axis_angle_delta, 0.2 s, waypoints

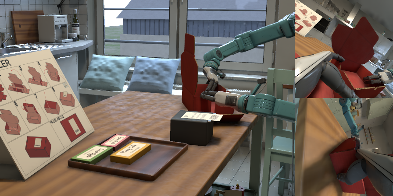R 521 -132 872, 51 21 -83, -15 98 15, 15, tips 15 33 124, 20 61 124, 4 63 125. L 501 84 915, 1 -98 -22, -99 2 -12, 96, tips 14 19 120, 26 -107 123, 17 -110 124. Base. Camera 874 1628 1253, -6 -98 -21, -100 7 0

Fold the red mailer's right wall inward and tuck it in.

right position: 0.1 0.0 -0.2; rotation: -0.42 -0.91 -0.06 2.0; gripper: 2.5; thumb: 0.1 -0.6 0.0; index: 0.1 0.7 0.1; middle: 0.0 0.4 0.0
left position: 0.1 -0.1 -0.8; rotation: 0.01 1.00 0.03 2.3; thumb: 0.1 -0.3 0.1; index: -0.4 0.2 0.1; middle: -0.4 0.2 0.0
base: 0.0 0.0 0.0
